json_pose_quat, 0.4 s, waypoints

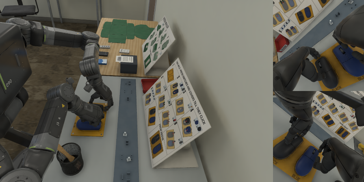R 383 -57 855, -9 9 -99, 99 15 -8, 6, tips 18 31 105, 19 60 106, 6 43 73, -10 40 65, -21 40 59. L 396 55 840, -36 0 -93, -93 -1 36, 60, tips 15 -9 124, 24 -84 126, 6 -84 125, -10 -40 66, -22 -39 59. Base. Camera 525 -576 1493, 6 76 -65, 100 -2 7
{"right": {"position": [0.383, -0.057, 0.855], "rotation": [0.063, -0.654, -0.754, -0.004], "gripper": 0.006, "thumb": [0.018, 0.031, 0.105], "index": [0.019, 0.060, 0.106], "middle": [0.006, 0.043, 0.073], "ring": [-0.010, 0.040, 0.065], "little": [-0.021, 0.040, 0.059]}, "left": {"position": [0.396, 0.055, 0.840], "rotation": [0.129, 0.697, -0.693, -0.132], "gripper": 0.060, "thumb": [0.015, -0.009, 0.124], "index": [0.024, -0.084, 0.126], "middle": [0.006, -0.084, 0.125], "ring": [-0.010, -0.040, 0.066], "little": [-0.022, -0.039, 0.059]}, "base": [0.000, 0.000, 0.000]}

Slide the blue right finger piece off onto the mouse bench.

{"right": {"position": [0.373, -0.042, 0.846], "rotation": [0.070, -0.703, -0.708, -0.006], "gripper": 0.011, "thumb": [0.017, 0.027, 0.106], "index": [0.017, 0.065, 0.107], "middle": [0.006, 0.044, 0.074], "ring": [-0.010, 0.041, 0.067], "little": [-0.021, 0.039, 0.060]}, "left": {"rotation": [0.132, 0.693, -0.697, -0.129], "middle": [0.007, -0.084, 0.125], "little": [-0.021, -0.039, 0.060]}}
